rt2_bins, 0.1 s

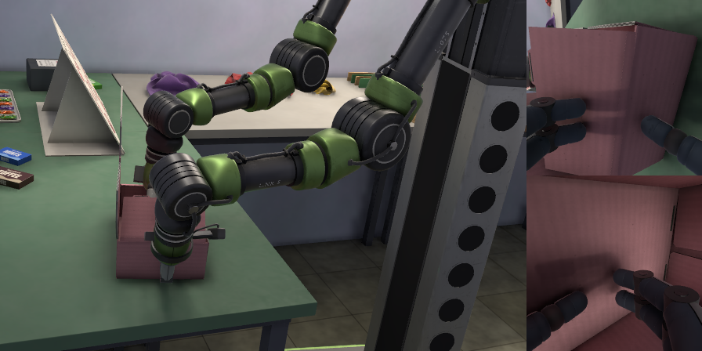R 561 91 23, 11 59 -80, -1 80 60, 22, tips 0 -31 129, 12 8 146, -12 8 146. L 551 206 82, -4 -87 -49, 3 49 -87, 45, tips 0 31 130, 12 -31 130, -12 -31 130. Base. Camera 704 1233 650, -27 -88 -38, -96 24 13

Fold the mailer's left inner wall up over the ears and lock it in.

0 128 128 128 128 128 128 182 128 128 128 128 128 128 128 128 128 128 127 126 141 125 129 164 128 128 128 128 128 128 128 128 128 128 128 128
